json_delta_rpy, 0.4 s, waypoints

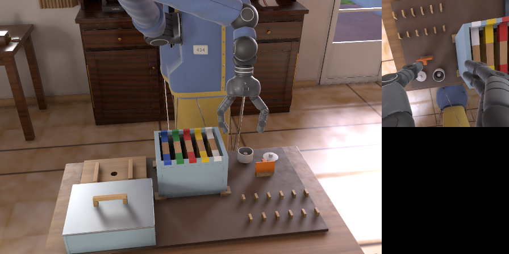R 723 10 208, 20 -3 -98, -20 -98 -1, 97, tips 0 -65 177, 15 54 178, -15 54 178. Base. Camera 1803 -281 893, -84 9 -53, 11 99 -1

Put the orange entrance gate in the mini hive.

{"arm": {"position": {"x": -4.7, "y": 45.9, "z": -12.4}, "rotation": {"roll": 0.3, "pitch": -1.2, "yaw": -3.9}, "grip": 0.43, "thumb": {"thumb_x": 0.0, "thumb_y": 15.3, "thumb_z": 0.0}, "index": {"index_x": 0.0, "index_y": -19.3, "index_z": 0.0}, "middle": {"middle_x": 0.0, "middle_y": -19.1, "middle_z": 0.0}}}
